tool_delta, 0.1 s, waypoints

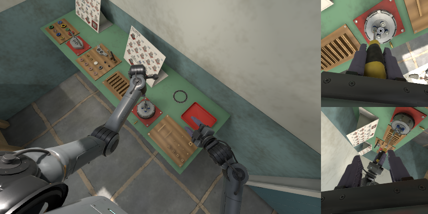R 153 704 208, -38 54 75, -44 61 -66, 52. L -111 797 441, 0 100 2, 9 2 -100, 33. Base. Head 31 67. Camera 1838, 0 92 39, 100 0 0

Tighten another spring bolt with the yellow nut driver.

R500500500500501501500 L500501503499499499467 B500500500 E499500
